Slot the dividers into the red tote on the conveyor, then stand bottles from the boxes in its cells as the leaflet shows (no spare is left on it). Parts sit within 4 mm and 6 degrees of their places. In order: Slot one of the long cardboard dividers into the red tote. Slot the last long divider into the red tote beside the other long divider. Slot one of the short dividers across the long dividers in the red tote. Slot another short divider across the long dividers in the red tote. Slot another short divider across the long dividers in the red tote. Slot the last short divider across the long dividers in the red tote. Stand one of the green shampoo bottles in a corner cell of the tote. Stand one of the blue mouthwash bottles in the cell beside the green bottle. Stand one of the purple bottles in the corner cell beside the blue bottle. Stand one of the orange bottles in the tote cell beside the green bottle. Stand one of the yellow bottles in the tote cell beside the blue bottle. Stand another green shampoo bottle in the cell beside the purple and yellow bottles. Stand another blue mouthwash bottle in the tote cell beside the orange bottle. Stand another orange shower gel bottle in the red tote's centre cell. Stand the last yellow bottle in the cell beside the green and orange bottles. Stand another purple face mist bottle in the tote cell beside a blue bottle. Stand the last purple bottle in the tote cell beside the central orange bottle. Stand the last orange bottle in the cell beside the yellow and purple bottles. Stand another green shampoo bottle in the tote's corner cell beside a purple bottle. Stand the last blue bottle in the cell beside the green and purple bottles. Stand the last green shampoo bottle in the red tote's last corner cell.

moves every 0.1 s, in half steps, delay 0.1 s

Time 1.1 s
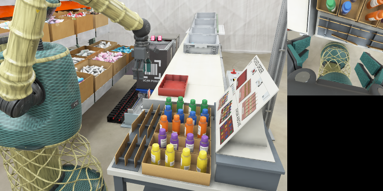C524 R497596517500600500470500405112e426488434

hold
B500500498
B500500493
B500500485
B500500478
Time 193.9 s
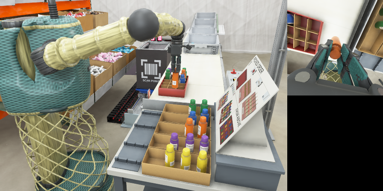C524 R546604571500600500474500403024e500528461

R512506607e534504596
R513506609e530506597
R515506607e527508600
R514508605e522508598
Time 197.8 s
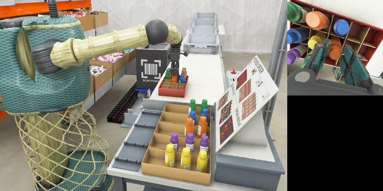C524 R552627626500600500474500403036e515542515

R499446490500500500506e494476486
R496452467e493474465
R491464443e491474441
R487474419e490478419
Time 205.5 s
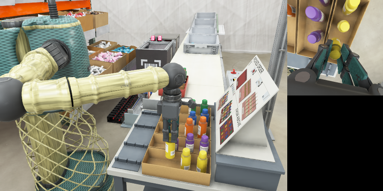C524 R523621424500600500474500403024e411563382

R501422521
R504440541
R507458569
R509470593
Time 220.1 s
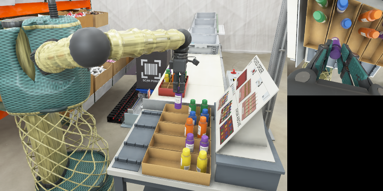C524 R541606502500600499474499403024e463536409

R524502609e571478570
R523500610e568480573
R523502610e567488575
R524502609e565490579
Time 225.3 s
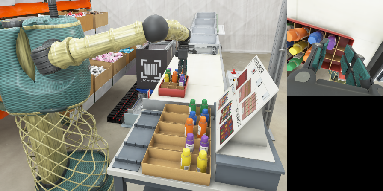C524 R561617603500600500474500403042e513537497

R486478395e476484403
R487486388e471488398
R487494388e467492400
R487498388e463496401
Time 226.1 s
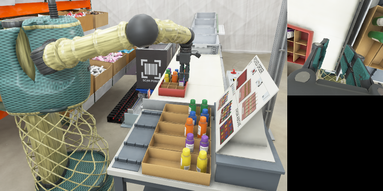C524 R557613556500600501474501403042e499532455

R487504388e449506415
R487504388e446510418
R487506388e445512422
R485506390e442512425
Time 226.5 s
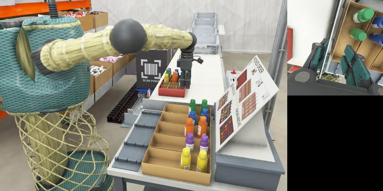C524 R554614531500600500474501403042e488534436

R485504390e440514429
R485506390e436520428
R485506390e436520434
R487506388e435518438
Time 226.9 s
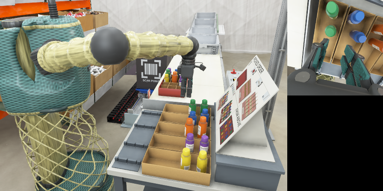C524 R552616510500600501474501403042e475538419

R487506388e433518442
R487506391e436522448
R487506391e436524451
R485508390e433520454
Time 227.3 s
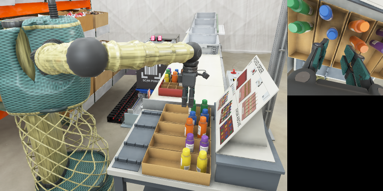C524 R549617482500600501474501403042e461542406

R485508390e435522458
R487508391e439526462
R488508395
R487508408
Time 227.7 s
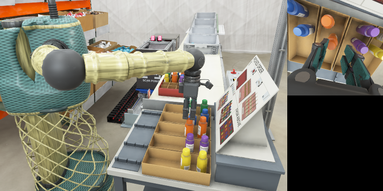C524 R547619458500600501474501403042e447548396

R490508422
R493506439
R494506455
R496508470
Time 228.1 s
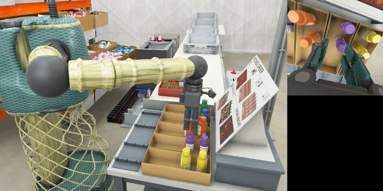C524 R545621442500600501474501403042e438551391

R497506483
R499502493
hold
hold
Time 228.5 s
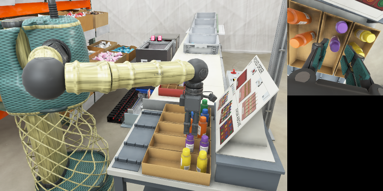C524 R545622438500600500474500403042e435552390

hold
hold
hold
R500498503
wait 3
R500508503e497512497
R500520503e501512499
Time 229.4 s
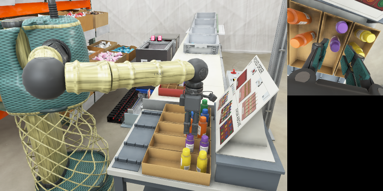C524 R545622439500600500474500404042e436551390

R500534500
R500538500
R499534501
R499520501
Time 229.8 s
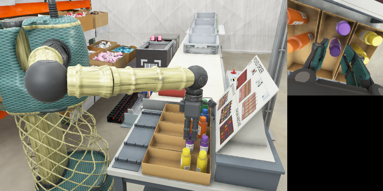C524 R545629439500600500474500403042e436554390

R499508501
hold
hold
R501498501500500500460
R501498501500500500460
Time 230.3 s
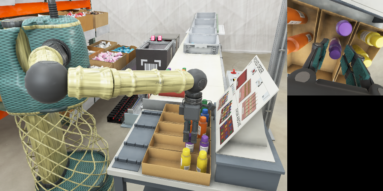C524 R545632439500600500474500403042e437554390

R499498501499500499460
R499498501
hold
R501500501500500500463
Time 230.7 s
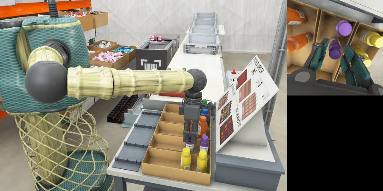C524 R545632439500600500474500404037e436554390

hold
R499500501
hold
hold
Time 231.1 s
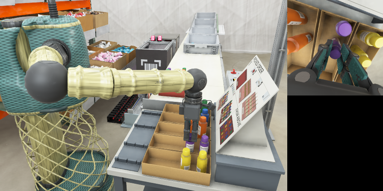C524 R545632439500600500474500404024e436554390

hold
hold
R500482503
R500462503
R500432503
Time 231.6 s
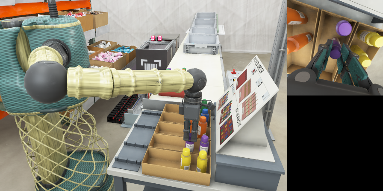C524 R545630439500600500474500404024e436554390

R500410503e494486500
R500402511
R499410524
R502420544
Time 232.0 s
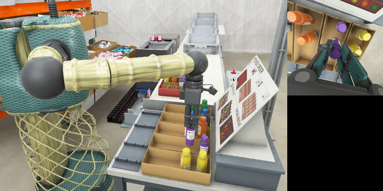C524 R545613440501600500474500404024e435550390

R503432565
R505448583
R505460598501500501500e541474524
R505474606e550476530
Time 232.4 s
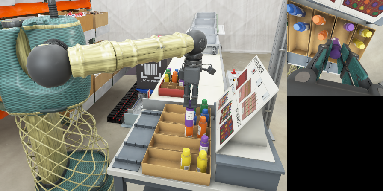C524 R545599452501600499474499404024e440543394

R505486612e554474534
R505492612e554472537
R503496613e557474539
R505498612e558474544
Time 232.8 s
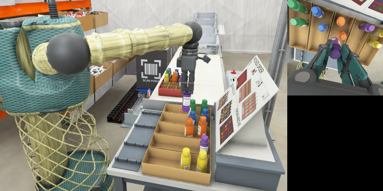C524 R546595476500600499474499403024e451537401

R505498612e560476548
R503498613e561476552
R503498613e561478555
R505498612e560478559
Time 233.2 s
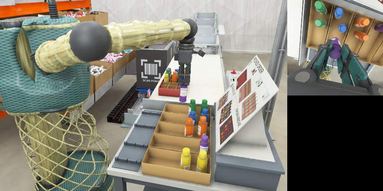C524 R546595500500600500474499403024e464531412

R505500612e560476565
R505498612e560478568
R505498612e560484571
R505500612e557484573
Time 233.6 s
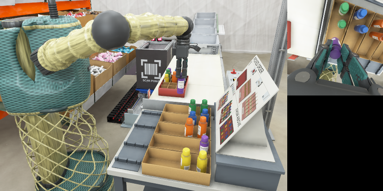C524 R547595524500600500474500404024e478526427

R505502612e554486576
R505502612e553488580
R505502612e550488583
R503504610e547488586
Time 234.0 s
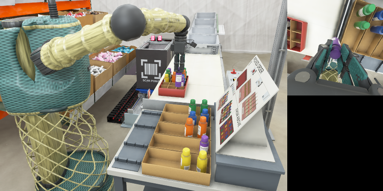C524 R547595548500600500474500404024e490523444

R505506612e544492589
R505510612e543498590
R503512610e540502593
R505516609e536504592
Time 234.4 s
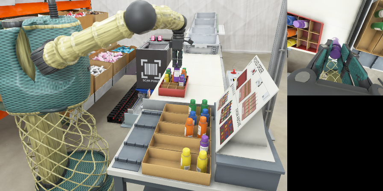C524 R548597573500600500474500404024e499521464

R505520609e533508595
R505526606e531514593
R503532599e527518589
R503538582e523522576
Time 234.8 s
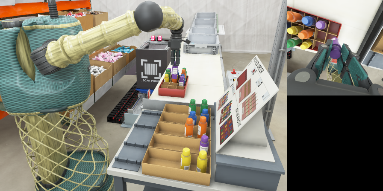C524 R548601596499600500474499404024e506523485

R502542564e517524559
R503540542e511520540
R501538524e509520523
R501530510e507518510
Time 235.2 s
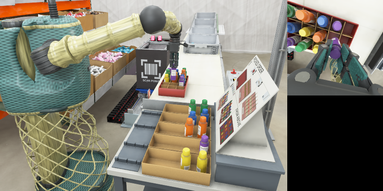C524 R548610611500600500474500404024e510528500

R500520503
R500508500
hold
hold
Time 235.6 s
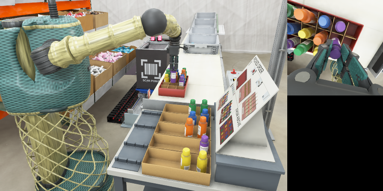C524 R548615613500600500474500403024e511530501

hold
hold
hold
R500500497
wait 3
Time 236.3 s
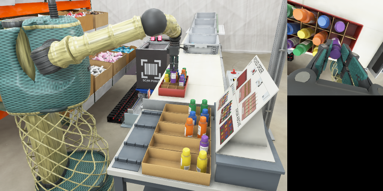C524 R549615612500600500474500403024e511530501

R500512500
R500528500
R500546500e508526503
R500556500e510532504
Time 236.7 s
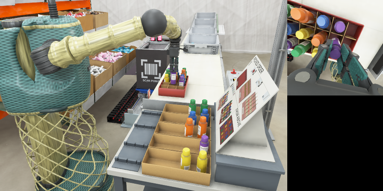C524 R549618612500600500474500403024e511531501

R500556500e509530506
R500544500e507524504
R500526500
R500512500500500500512
